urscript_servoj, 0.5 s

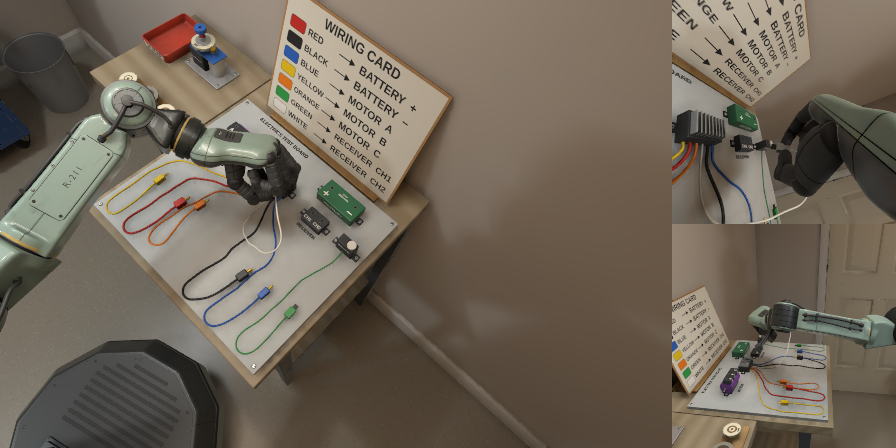R joints 3 13 90 -64 -81 41, 594 -236 106, -18 -59 -79, 58 -71 39, 0, tips 20 42 128, 25 67 130, 8 54 76, -13 52 67. Torso joints 713. Base. Camera 315 -431 717, 42 12 -90, 45 -89 9
servoj([0.0472, 0.2269, 1.5669, -1.1099, -1.4167, 0.7150])
rq_move(255)
set_thumb([0.020, 0.042, 0.128])
set_index([0.025, 0.067, 0.130])
set_middle([0.008, 0.054, 0.076])
set_ring([-0.013, 0.052, 0.067])
set_torso([0.713])
set_base([0.000, 0.000, 0.0000])

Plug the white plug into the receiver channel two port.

servoj([0.1538, 0.2686, 1.3512, -1.1515, -1.0903, 0.3252])
set_thumb([0.026, 0.065, 0.115])
set_index([0.029, 0.045, 0.116])
set_ring([-0.013, 0.052, 0.068])
set_base([0.000, 0.000, -0.0003])
